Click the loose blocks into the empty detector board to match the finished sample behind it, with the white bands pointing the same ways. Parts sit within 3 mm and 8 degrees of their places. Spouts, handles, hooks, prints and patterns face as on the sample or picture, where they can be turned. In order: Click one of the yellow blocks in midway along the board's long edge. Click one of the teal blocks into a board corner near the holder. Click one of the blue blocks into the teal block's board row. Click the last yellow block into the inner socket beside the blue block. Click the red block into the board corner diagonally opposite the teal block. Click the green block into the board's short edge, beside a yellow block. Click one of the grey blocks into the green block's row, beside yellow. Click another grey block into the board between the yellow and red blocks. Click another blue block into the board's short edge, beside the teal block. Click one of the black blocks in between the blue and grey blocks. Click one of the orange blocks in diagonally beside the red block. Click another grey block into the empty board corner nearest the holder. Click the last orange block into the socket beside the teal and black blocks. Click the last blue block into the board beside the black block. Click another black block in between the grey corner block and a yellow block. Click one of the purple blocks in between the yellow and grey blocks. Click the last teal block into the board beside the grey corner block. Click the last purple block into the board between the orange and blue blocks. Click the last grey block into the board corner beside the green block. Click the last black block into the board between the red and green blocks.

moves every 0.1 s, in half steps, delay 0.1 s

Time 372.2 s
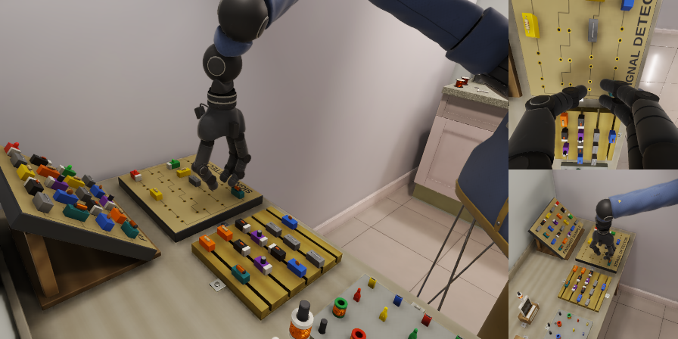C528 R489599418500600501574499567021t500478676i515521678m485521678e546472502

R587498415497502499500e490498467
R587498415497504499500
R585498416
R586500418
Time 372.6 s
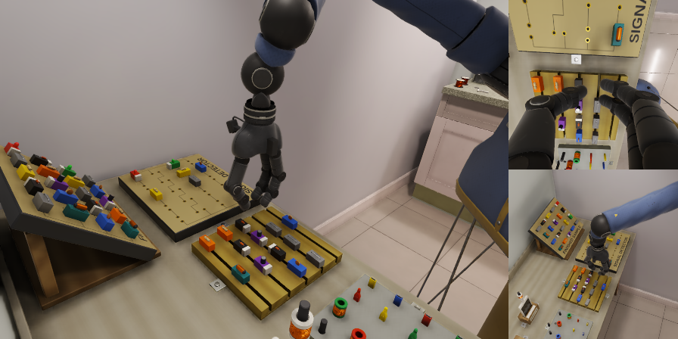C528 R508599400500600500575500566021t500478676i515521678m485521678e544470494

R587500415500502500500
R586502418e487504439
R579506426497502499500e488506446
R563508439
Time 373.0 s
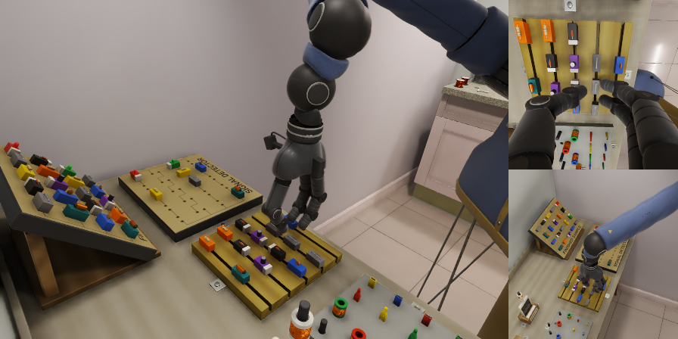C528 R527599382499600501576500565021t500478676i515521678m485521678e542470481

R542508458
R521508480
R509502491
hold
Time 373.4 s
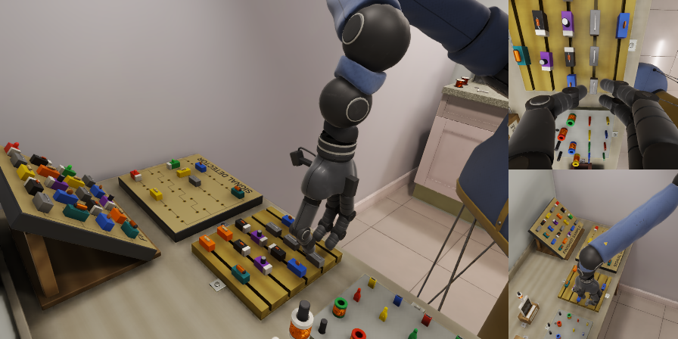C528 R536601373500600500577501564021t500478676i515521678m485521678e540471473

hold
hold
R502506499500502500500
R502514499
R500522500
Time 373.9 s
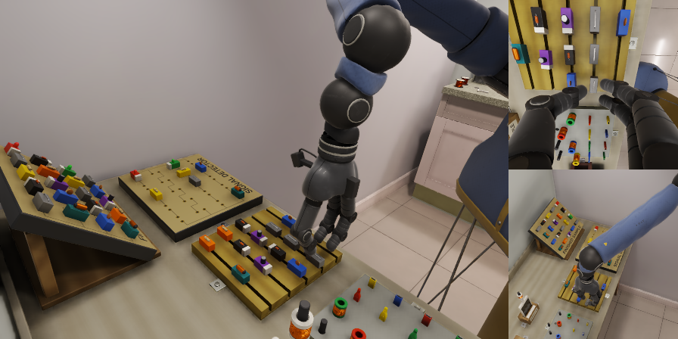C528 R537602372500600499577501564021t500478676i515521678m485521678e539472473

R500526500
R502522499
R504514498
hold
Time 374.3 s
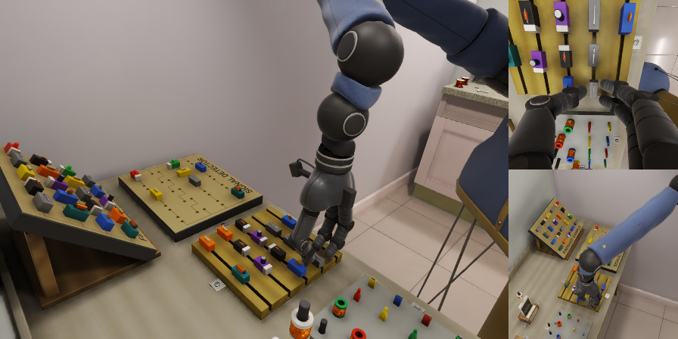C528 R537607373500600499577500564021t500478676i515521678m485521678e538476473

R501500497
hold
hold
R502498499t500504500i500496500m500497500
Rt500505500i500495500m500496500
